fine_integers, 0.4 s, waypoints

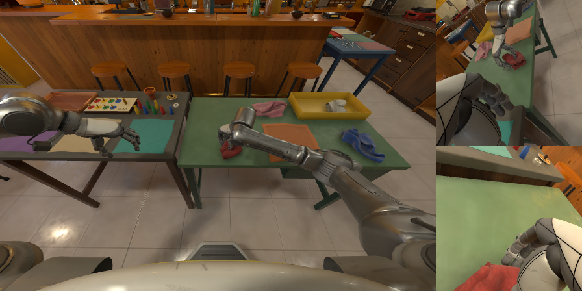R 617 -39 838, -10 -8 -99, 80 59 -13, 36, tips 14 23 133, 24 75 135, 7 75 135, -11 75 131. L 451 342 1003, 0 0 -100, -50 87 0, 71, tips 12 -8 134, 25 -94 136, 6 -95 135, -12 -95 131. Base. Head 0 50. Camera 132 2 1415, 64 0 -77, 0 -100 0
61678,-3911,83760,-13928,-27449,1813,3604,1409,2268,13298,2441,7483,13539,663,7502,13515,-1107,7547,13132,45079,34163,100262,-8142,30320,62,7071,1152,-755,13412,2519,-9438,13554,638,-9453,13506,-1152,-9490,13118,0,0,0,-16,8715

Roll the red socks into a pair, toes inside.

62141,-3487,83848,-14369,-28333,-1157,5228,1282,1416,13326,2443,8202,13551,664,8197,13527,-1108,8263,13133,45101,34176,100256,-8142,30316,74,7077,1133,-769,13412,2500,-9452,13507,641,-9448,13550,-1150,-9507,13119,18,-1,2,-11,8715
